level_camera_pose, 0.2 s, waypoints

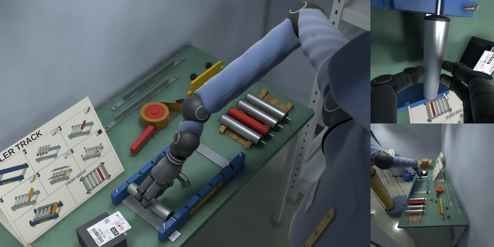R -104 1392 1013, -44 88 -15, -59 -41 -69, 30, tips 0 -26 175, 15 27 178, -15 26 178. Base. Camera 1460, 0 72 70, 100 -1 0
R474848503456588485441459431030t500500500i500500500m500500500 B500500500

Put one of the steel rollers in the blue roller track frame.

Rt500499500i500501500m500501500
